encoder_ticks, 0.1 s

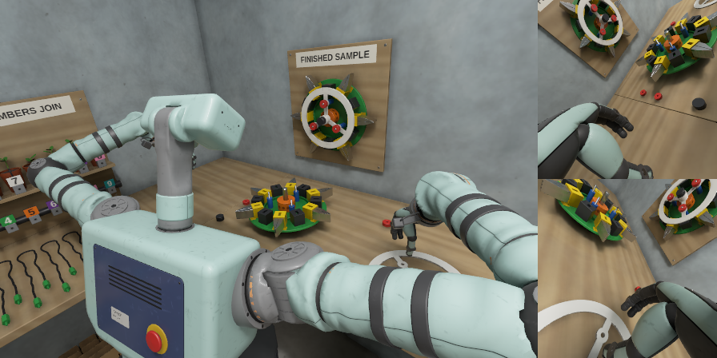R joints 99 130 -79 132 130 -55 6, 413 -363 932, 0 1 -100, 87 49 1, 46, tips 12 10 105, 20 69 105, 6 69 105. L joints 114 116 -77 113 143 -79 10, 468 367 1020, -1 -1 -100, -82 57 0, 49, tips 13 -9 104, 20 -70 105, 5 -70 105. Torso joints 118. Base. Camera -178 -394 1363, 77 49 -41, 49 -87 -11
3174,3533,1146,3549,3523,1427,2117,46,12,10,105,20,69,105,6,69,105,3350,3372,1167,3329,3671,1153,2167,49,13,-9,104,20,-70,105,5,-70,105,118,0,0,2048

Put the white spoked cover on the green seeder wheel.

3218,3586,1058,3518,3620,1385,1925,47,13,9,105,20,69,105,6,69,105,3348,3371,1164,3329,3669,1156,2166,48,13,-9,105,20,-70,105,5,-70,105,119,0,0,2048
